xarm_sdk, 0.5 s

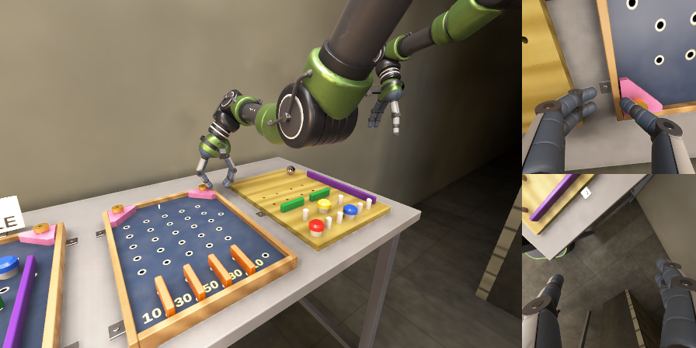R 686 -52 185, 0 0 -100, 100 0 0, 126, tips 0 -75 146, 12 74 147, -12 74 147. L 566 509 39, 1 0 -100, -30 95 0, 31, tips 0 24 145, 12 -25 147, -12 -25 146. Base. Camera -129 412 336, 93 -5 -36, -5 -100 0
right.set_servo_cartesian([686.0, -52.2, 185.2, -179.8, 0.1, 90.0])
right.set_gripper_position(850)
right.move_thumb(0.0, -74.8, 145.6)
right.move_index(11.5, 73.6, 146.7)
right.move_middle(-11.5, 73.6, 146.7)
left.set_servo_cartesian([565.8, 509.3, 39.1, -179.9, 0.3, -162.7])
left.set_gripper_position(212)
left.move_thumb(0.0, 23.6, 145.1)
left.move_index(11.5, -25.2, 146.7)
left.move_middle(-11.5, -24.7, 146.1)
base.move(0.0, 0.0, 0.0)

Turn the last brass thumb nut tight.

right.set_servo_cartesian([685.7, -52.0, 185.3, -179.8, 0.1, 90.0])
left.set_servo_cartesian([553.9, 519.8, 37.8, -179.9, 0.1, -162.7])
left.set_gripper_position(270)
left.move_thumb(0.0, 31.8, 146.4)
left.move_index(11.5, -25.3, 146.6)
base.move(-0.1, -0.2, 0.0)
